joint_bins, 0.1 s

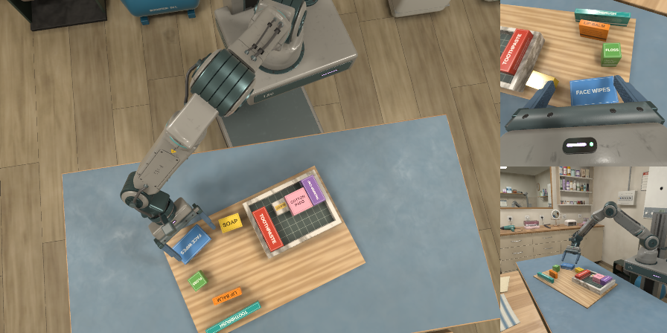R joints 42 49 -23 94 -104 -64 -131, 499 -412 74, 65 27 -71, 37 -93 -1, 110. Torso joints 489. Base. Camera 564 -270 1105, -19 7 -98, 36 93 -1

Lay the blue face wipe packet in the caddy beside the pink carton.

130 132 128 122 126 125 129 255 128 128 128 128
